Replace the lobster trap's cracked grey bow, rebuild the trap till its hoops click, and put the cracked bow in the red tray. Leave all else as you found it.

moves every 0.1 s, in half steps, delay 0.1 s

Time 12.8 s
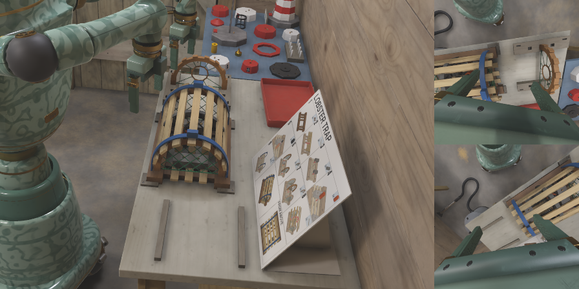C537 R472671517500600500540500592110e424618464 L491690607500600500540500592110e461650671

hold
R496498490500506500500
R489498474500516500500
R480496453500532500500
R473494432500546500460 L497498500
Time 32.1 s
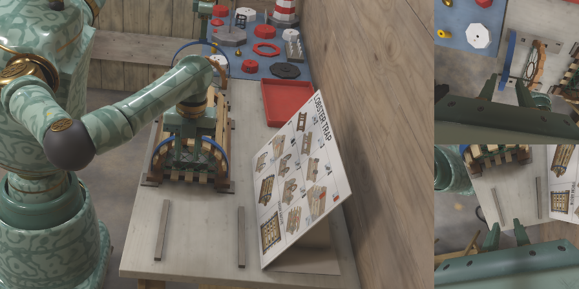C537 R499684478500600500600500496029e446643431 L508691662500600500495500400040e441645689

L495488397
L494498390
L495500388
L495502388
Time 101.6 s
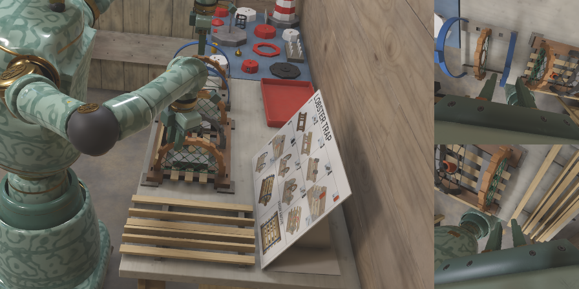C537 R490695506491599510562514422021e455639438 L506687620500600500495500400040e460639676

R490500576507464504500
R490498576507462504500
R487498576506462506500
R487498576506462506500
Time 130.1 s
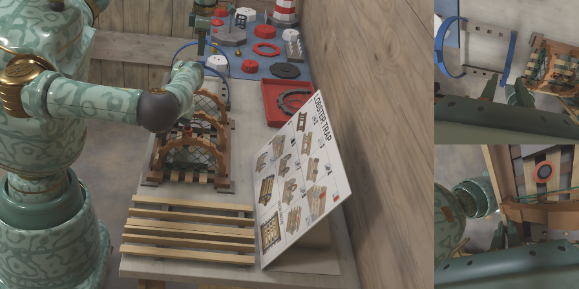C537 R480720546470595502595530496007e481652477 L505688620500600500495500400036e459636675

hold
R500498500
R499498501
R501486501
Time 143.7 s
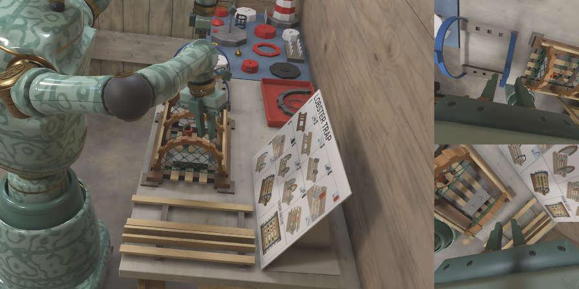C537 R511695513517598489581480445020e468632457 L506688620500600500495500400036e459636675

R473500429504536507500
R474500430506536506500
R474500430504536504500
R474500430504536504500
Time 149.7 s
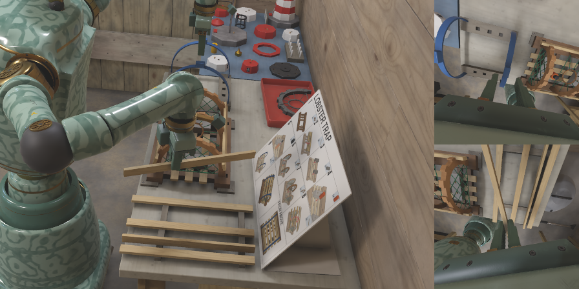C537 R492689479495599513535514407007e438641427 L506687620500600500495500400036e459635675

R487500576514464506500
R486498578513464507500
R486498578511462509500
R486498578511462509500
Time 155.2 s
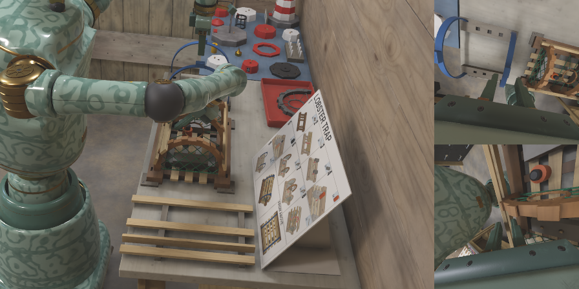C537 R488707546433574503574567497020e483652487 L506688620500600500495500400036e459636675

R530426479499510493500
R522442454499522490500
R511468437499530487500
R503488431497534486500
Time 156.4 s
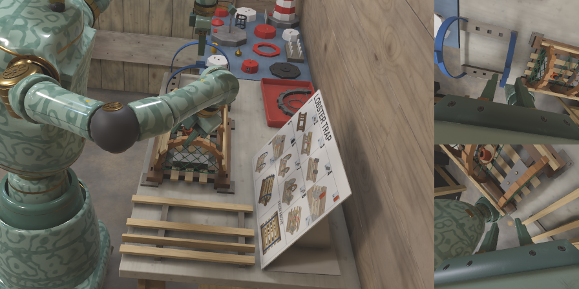C537 R494694510466590527572543445036e464642446 L506688620500600500495500400036e459636675

R497502425489534488500
R497500425487534490500
R496500426486534491500
R496500426485534490500
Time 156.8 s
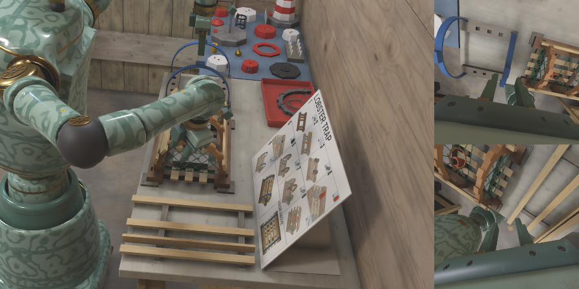C537 R494695495480594526558533425036e451643434 L506687620500600500495500400036e459636675

R497504425485534493500
R496506426485534493500e451502472
R497512431485534493500e457504475
R497516433483534494500e461508482
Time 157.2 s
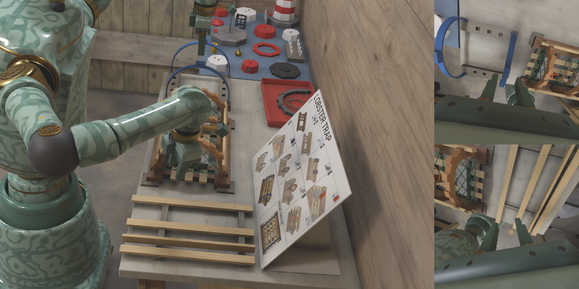C537 R493696479492598520539521410036e440644427 L506687620500600500495500400036e459636675

R498524438483534497500
R500530442483534497500
R500540445483534497500
R501544449483534497500
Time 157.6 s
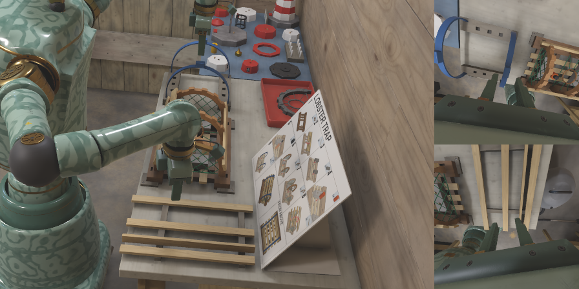C537 R493702466498600510516510402036e433647424 L506687620500600500495500400036e459636675

R499540459484530498500
R499532470489522500500
R499518484494512500500
R499506493
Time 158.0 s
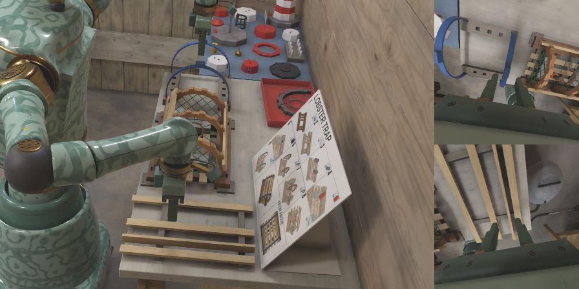C537 R493710458500600501497501400036e430650423 L506687620500600500495500400036e459636675

R499500499
hold
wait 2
R499526501500500500482
R499554501
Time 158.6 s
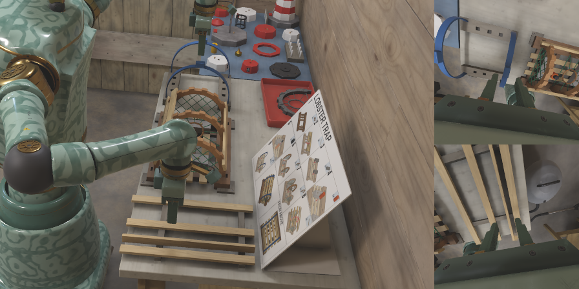C537 R493710458500600500496500400036e430650422 L506687620500600500495500400036e459636675

R500574500
R500578500499500499500
R497570500
R497556500
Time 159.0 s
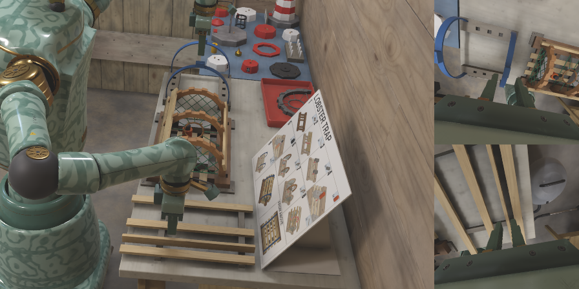C537 R493724458500600500496500400018e432654423 L506687620500600500495500400036e459636675

R499536501e508504503
R500522500
R500508500
hold
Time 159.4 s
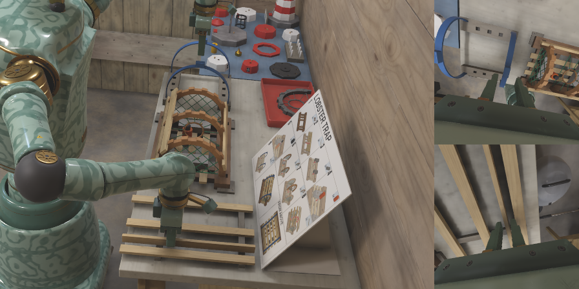C537 R493733458500600500496500400018e434656423 L506688620500600500495500400036e459636675

hold
R500500500500500500482
hold
hold
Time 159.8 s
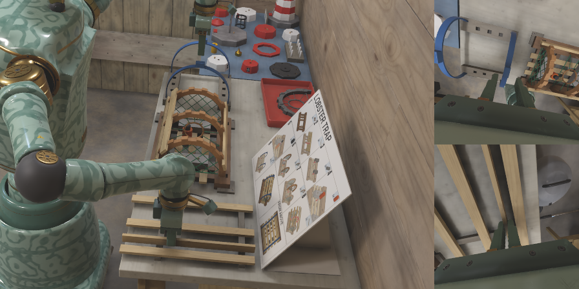C537 R493733458500600500496500400007e434656423 L506687620500600500495500400036e459636675

hold
R499496499
R497476500
R499452501
R500424500
R500404500
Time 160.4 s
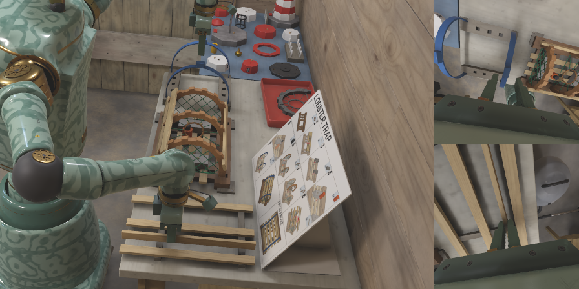C537 R493729458501600500496500400007e433655423 L506688620500600500495500400036e459636675

R500394500
R500392500
R500392500
R500398500e503462509
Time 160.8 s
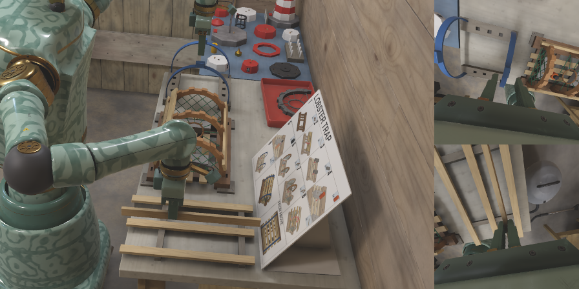C537 R493708458501600500496500400007e430650422 L506687620500600500495500400036e459636675

R500418500
R499440501
R499470501
hold
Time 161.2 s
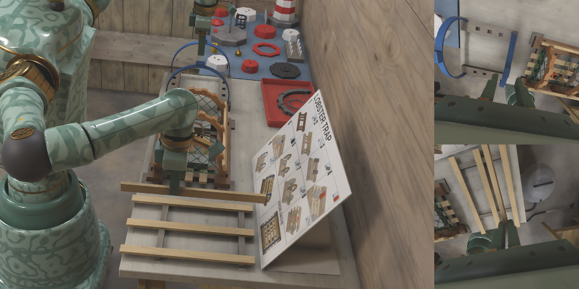C537 R493691458501600500496500400007e430644423 L506687620500600500495500400036e459635675

R500498500
hold
hold
R503500509497492500500
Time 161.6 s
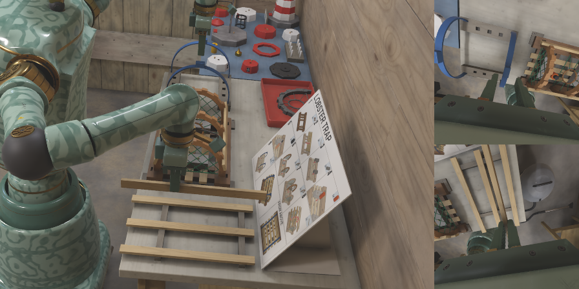C537 R493689458500600500496500400007e430643424 L506687620500600500495500400036e459635675

R505500520492480500500
R508500528489472500500
R509498533490468498500
R513498537489466497500
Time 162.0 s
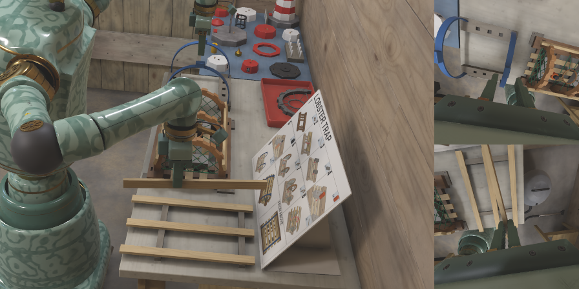C537 R495689463501600494510494401007e434641425 L506688620500600500495500400036e459635675

R516498543489464497500
R519498554489466497500
R521500563490466496500
R524500568489466494500
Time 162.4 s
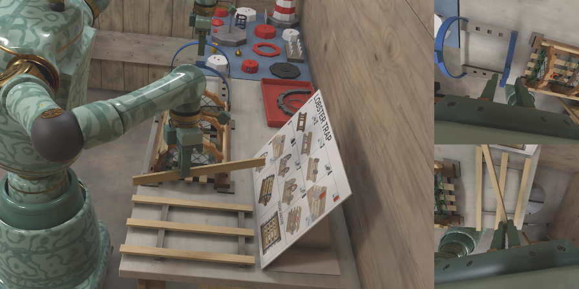C537 R498689472505599486535485407007e441637430 L506687620500600500495500400036e459635675

R524500571490464493500
R525498573490464493500e547474546
R527498574490466493500
R528498573492466491500
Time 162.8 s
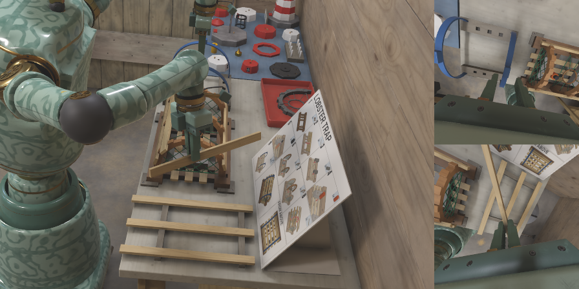C537 R504689487514597480556476421007e452633439 L506688620500600500495500400036e459636675

R527498574492466491500
R525500573493464490500
R527498574493464490500
R527498574493466490500
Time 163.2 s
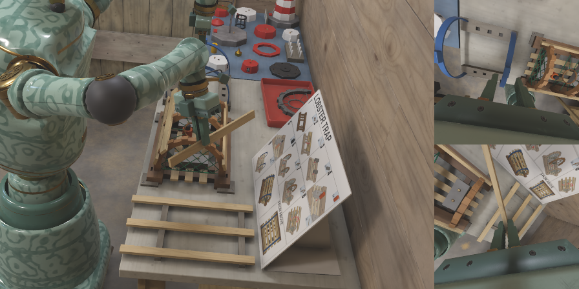C537 R510689503525595479572468439007e462629450 L506687620500600500495500400036e459636675

R528500576495466489500
R528500576495464489500
R527498574496464487500
R525498575496466487500
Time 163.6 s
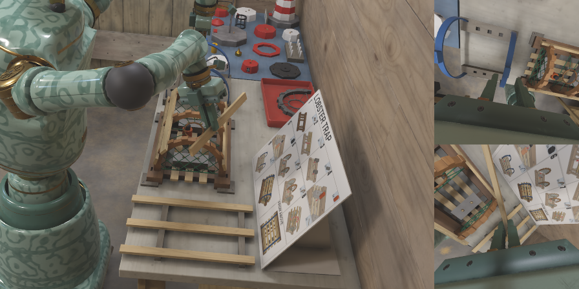C537 R516689519537591482582459461007e469628461 L506687620500600500495500400036e459636675

R527498577497466489500
R527498577499464487500
R527502574499466487500
R523522567499470487500
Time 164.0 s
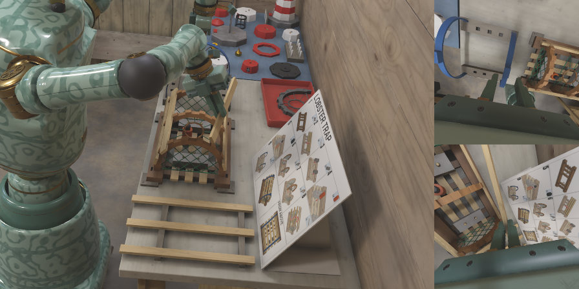C537 R521689535548587490586451483007e474628471 L506688620500600500495500400036e459636675

R520546556500474489500
R514568531502484493500
R504576510
R493562498
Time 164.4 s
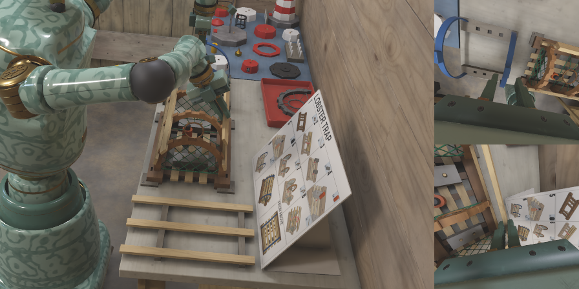C537 R525700544554584498584446496007e478634478 L506688620500600500495500400036e459636675

R487542498500500500500
R489520500
hold
hold
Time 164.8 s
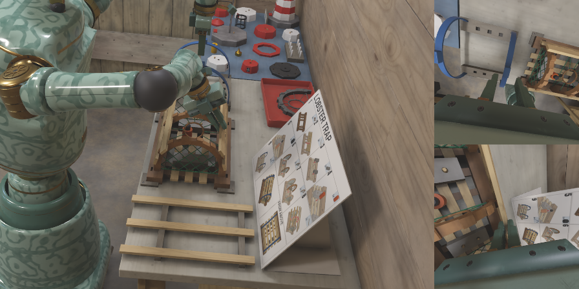C537 R524708544554584498584446496007e480640478 L506687620500600500495500400036e459636675

hold
R499500499
R494504500
R492508500
R492508500
R494506500
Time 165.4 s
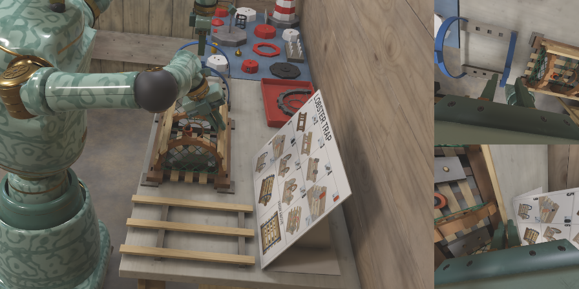C537 R523709544554584498584446496007e480640478 L506688620500600500495500400036e459636675

R497506500500500497500
R499506501500500492500
R497504500499500484500
R496500501499500479500
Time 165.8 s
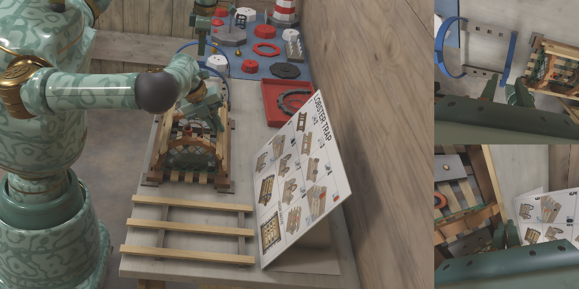C537 R522711544556583498583444496007e480641479 L506688620500600500495500400036e459636675

R494500500499500479500
R494500500500500486500
R497500500500500492500
R497500500
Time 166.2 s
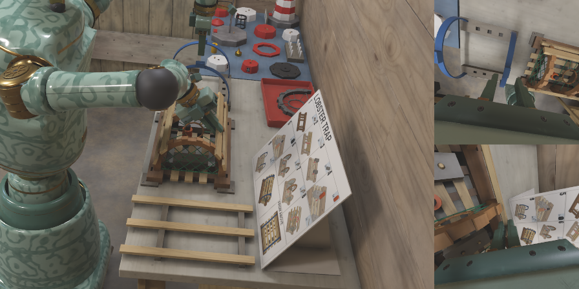C537 R522711544567575497574433496007e480640480 L506688620500600500495500400036e459636675

hold
hold
R497500500501500501513
hold
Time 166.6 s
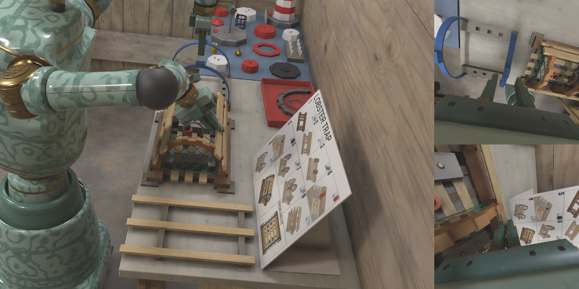C537 R521711544568574497574432496007e480640481 L506688620500600500495500400036e459636675

hold
R500498500500500500500
R496494501
R483480500
R470460501
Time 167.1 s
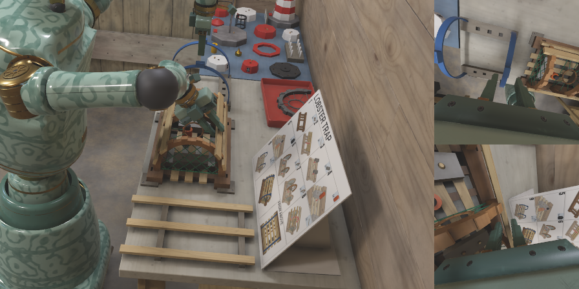C537 R521711544567574497574433496020e480640480 L506688620500600500495500400036e459636675

R462436501
R459426495500506503500
R462436478500518508500
R468456461500528514500
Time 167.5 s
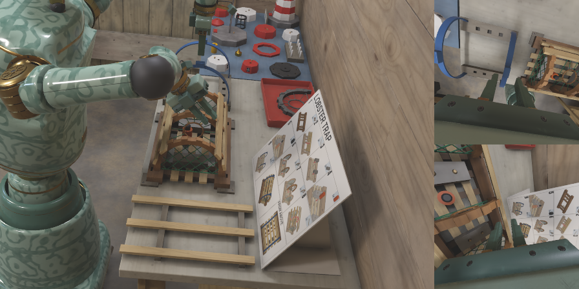C537 R514699544567574497574433495020e477632479 L506687620500600500495500400036e459636675

R477478453501534516500 L499500499
R483492453504536516500
R485500453504536516500
R485502453504534516500
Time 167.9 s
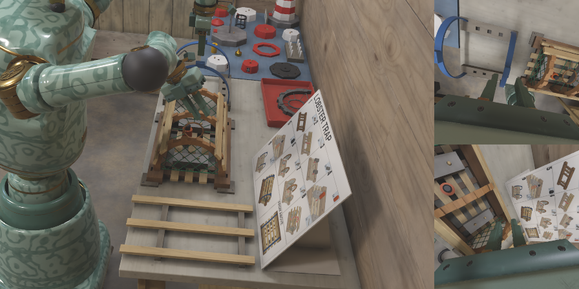C537 R509694536557581484578441477020e475627476 L506688620500600500495500400036e459636675

R485502453507534516500
R485502453507536516516
R484502454508536514500
R485502456508534514500
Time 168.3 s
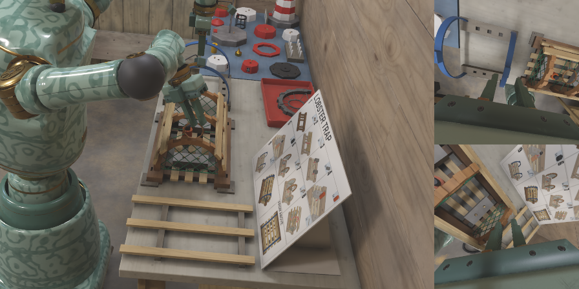C537 R506694526542587476575451455024e473628470 L506688620500600500495500400036e459636675

R485502456510534513500
R487502457510534513500
R485500459511536512500
R485500459511534509500
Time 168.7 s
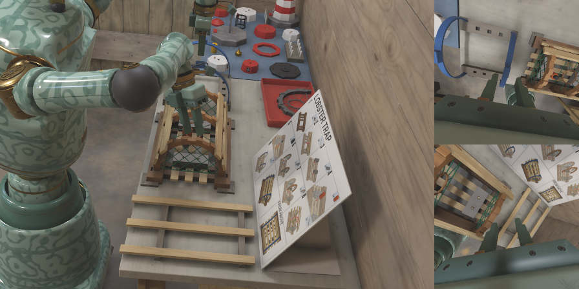C537 R503695517527593474566462435036e471631462 L506688620500600500495500400036e459636675

R485504459511534509500
R485508462513534510500
R487510463514536509500
R487514463514534506500
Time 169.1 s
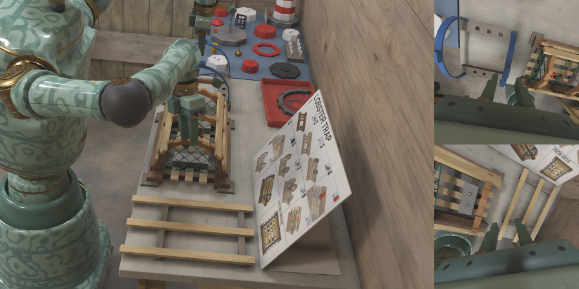C537 R500696508514596477549473417036e467634454 L506688620500600500495500400036e459636675

R485518464514534506500
R485524467514534506500
R488530470515534505500
R489536472517534503500
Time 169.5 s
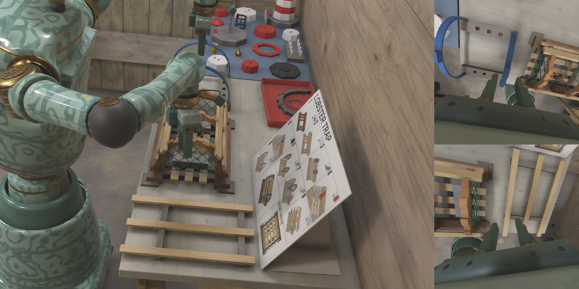C537 R497700501505599485528484405036e462641445 L506688620500600500495500400036e459636675

R489544474516534502500
R488548479513532502500
R490544484511526500500
R493534490508518500500
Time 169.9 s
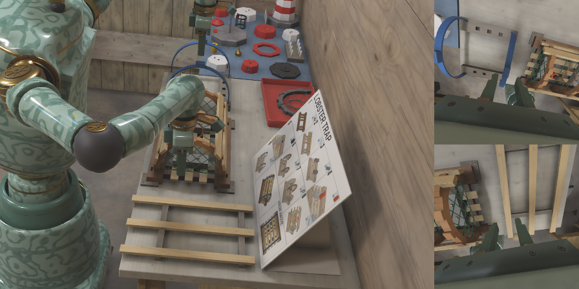C537 R495709496501600496504496400036e456649437 L506688620500600500495500400036e459636675

R497518494506510500500
R499504499
hold
hold
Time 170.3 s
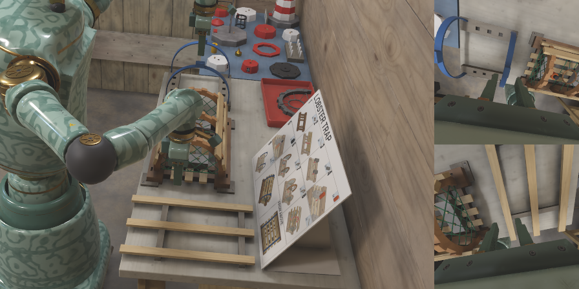C537 R495713494500600500495500400036e454653435 L506688620500600500495500400036e459636675

R499526501499500499496
R499554501
R497574500500498500500
R499578499
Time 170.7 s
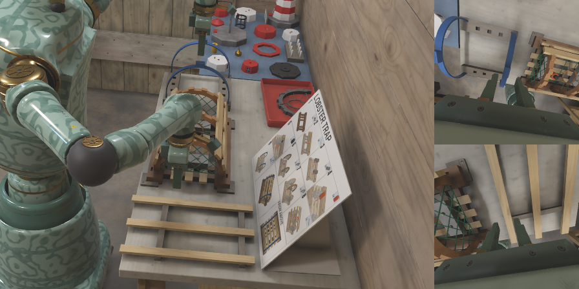C537 R495719494501600500495500400032e454656435 L506688620500600500495500400036e459636675

R500570500
R500554500
R499536501
R497522500
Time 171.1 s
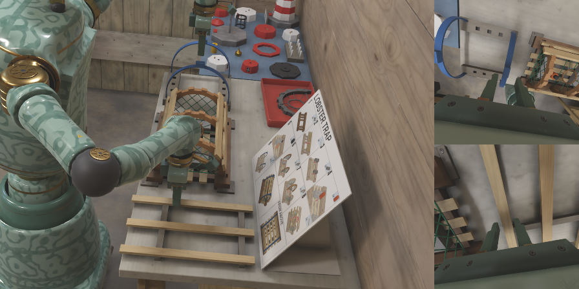C537 R495733494500600500496500400032e455663436 L506688620500600500495500400036e459636675

R499510499
hold
hold
R500498500500500500468
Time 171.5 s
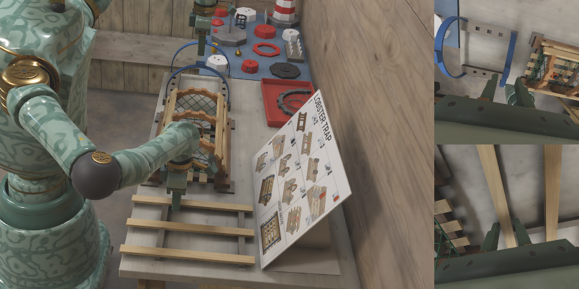C537 R495736494501600500496500400032e455664436 L506688620500600500495500400036e459636675

hold
hold
hold
R499496501
R499476501
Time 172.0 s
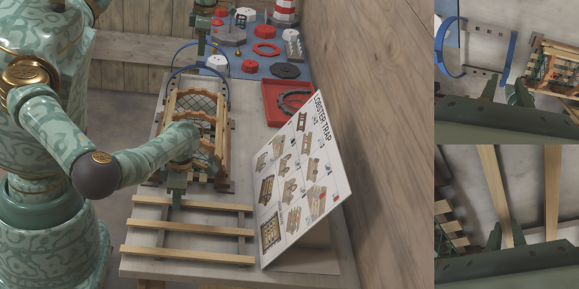C537 R495736494500600500496500400021e455664436 L506688620500600500495500400036e459636675

R499450501
R499420499
R499402499
R500392500
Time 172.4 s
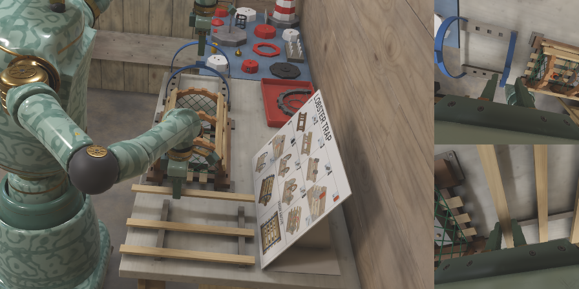C537 R495724494501600500496500400021e455660435 L506688620500600500495500400036e459636675

R499390501
R500388500
R500394500
R499414501e497448508
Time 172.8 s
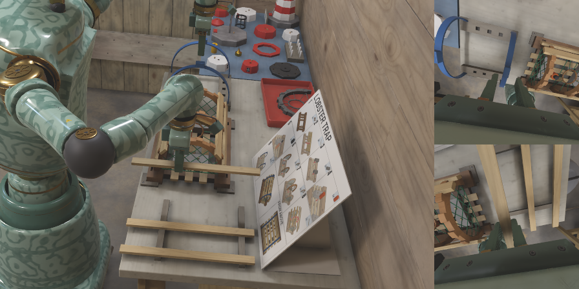C537 R495702494501600500496500400021e453650435 L506688620500600500495500400036e459636675

R499438501e497462506
R500466500
hold
hold
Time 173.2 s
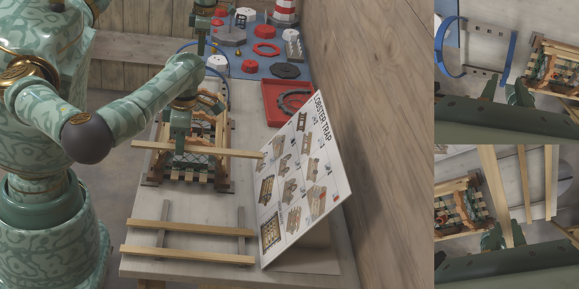C537 R495691494500600500496500400021e453642436 L506688620500600500495500400036e459636675

hold
R497498506499490499500
R498500513496478499500
R497500520494468500500
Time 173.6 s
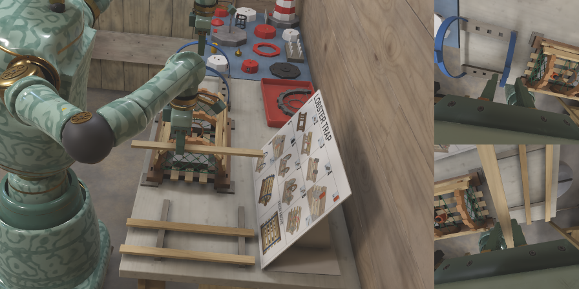C537 R495691495501600499501499400021e453642436 L506688620500600500495500400036e459636675

R497498525494464500500
R497498528496462499500
R497498531494462497500
R495498538494460497500
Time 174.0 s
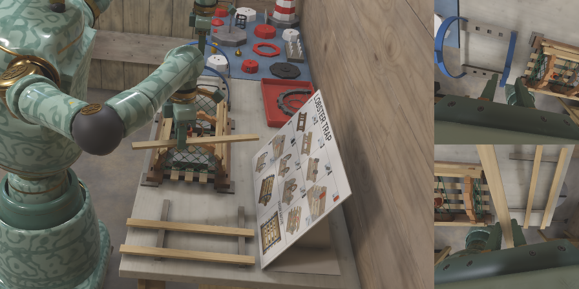C537 R494691500502600495526495404021e457640440 L506688620500600500495500400036e459636675

R495498544494460497500
R496500548494462497500
R495500549494462497500
R495500549497462497500
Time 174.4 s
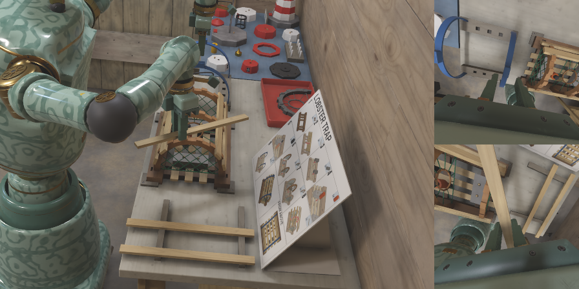C537 R494691510506599492552490415021e462637446 L506688620500600500495500400036e459636675

R495498549497460497500
R495498549496460496500
R495498549496462496500
R495500549497462494500
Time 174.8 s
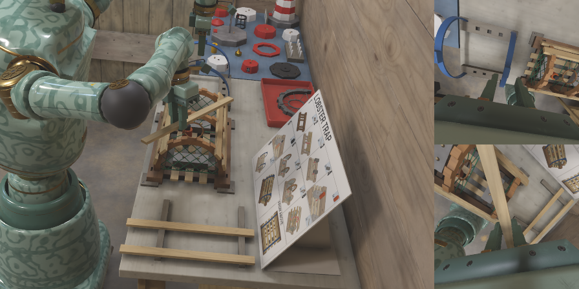C537 R493691520511599490574485434021e467634454 L506688620500600500495500400036e459636675

R495500549497462494500
R495498549497460494500
R496498551497460494500
R495498552500462494500
